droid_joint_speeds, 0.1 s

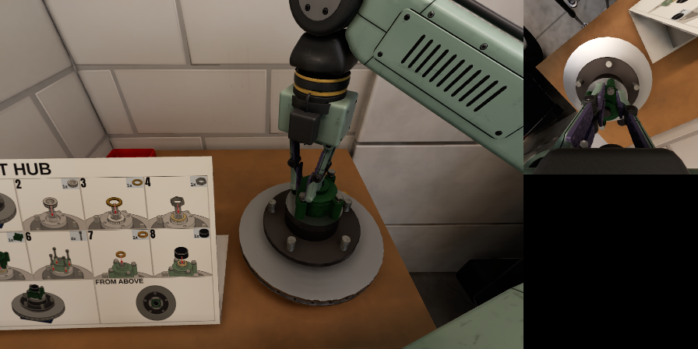R joints 74 110 -50 117 129 -112 -93, 535 -45 228, 0 0 -100, 47 88 0, 19. Torso joints 600. Base. Camera 241 6 490, 76 5 -64, 7 -100 0

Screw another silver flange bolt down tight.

[0.01, -0.09, -0.05, 0.12, -0.07, 0.05, 0.04, 0.84, 0.001, 0.000, 0.000, 0.00]
